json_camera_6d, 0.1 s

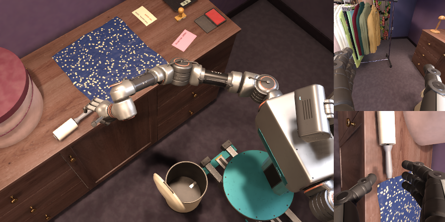R -310 11 1411, -66 8 75, -52 -76 -38, 47, tips 0 -34 145, 23 31 147, 0 31 147, -23 31 147. L 475 464 969, -90 43 6, -37 -83 41, 126, tips 0 76 145, 23 -74 147, 0 -74 147, -23 -74 147. Base. Camera 2230, 2 -45 -89
{"right": {"position": [-0.310, 0.011, 1.411], "rotation": [-0.544, 0.641, -0.542, -0.521, -0.764, -0.380], "gripper": 0.047, "thumb": [0.000, -0.034, 0.145], "index": [0.023, 0.031, 0.147], "middle": [0.000, 0.031, 0.147], "ring": [-0.023, 0.031, 0.147]}, "left": {"position": [0.475, 0.464, 0.969], "rotation": [-0.223, -0.345, -0.912, -0.374, -0.833, 0.407], "gripper": 0.126, "thumb": [0.000, 0.076, 0.145], "index": [0.023, -0.074, 0.147], "middle": [0.000, -0.074, 0.147], "ring": [-0.023, -0.074, 0.147]}, "base": [0.000, 0.000, 0.000]}

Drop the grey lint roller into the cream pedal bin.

{"right": {"position": [-0.321, 0.014, 1.424], "rotation": [-0.562, 0.637, -0.528, -0.495, -0.770, -0.402], "gripper": 0.048, "thumb": [0.000, -0.034, 0.145], "index": [0.023, 0.032, 0.147], "middle": [0.000, 0.032, 0.147], "ring": [-0.023, 0.032, 0.147]}, "left": {"position": [0.474, 0.464, 0.969], "rotation": [-0.223, -0.345, -0.912, -0.374, -0.834, 0.407], "gripper": 0.126, "thumb": [0.000, 0.076, 0.145], "index": [0.023, -0.074, 0.147], "middle": [0.000, -0.074, 0.147], "ring": [-0.023, -0.074, 0.147]}, "base": [0.000, 0.000, 0.000]}
